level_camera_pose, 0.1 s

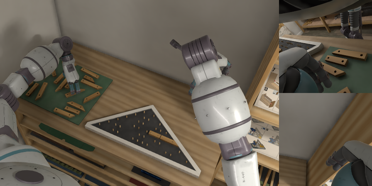R 265 822 727, 0 100 1, 78 0 62, 119, tips 21 -14 152, 30 130 154, 6 130 155. L -326 1334 1106, -1 100 -1, -51 0 86, 26, tips 21 -35 153, 34 -81 154, 9 -81 154. Base. Camera 1391, 3 78 63, 100 -3 0
R566706432500600501578500562119t500500500i500500500m500500500 L419833526499600499449500586026t500500500i500500500m500500500 B500500500

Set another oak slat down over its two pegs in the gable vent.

L419838527499600500449499586026
